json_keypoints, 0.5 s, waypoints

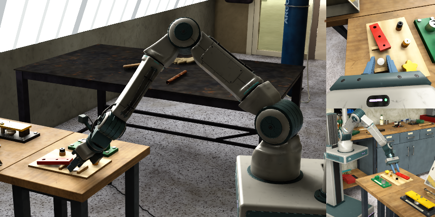R 689 -73 25, 61 -29 -74, -42 -91 1, 32. Camera 248 1517 734, 9 -95 -30, -99 -10 1
{"arm": {"points": [616.1, -38.1, 114.0, 700.2, -49.1, 25.1, 678.1, -96.4, 25.4]}}

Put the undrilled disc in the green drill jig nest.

{"arm": {"points": [616.3, -41.5, 142.7, 693.3, -65.6, 53.3, 684.7, -84.0, 53.1]}}
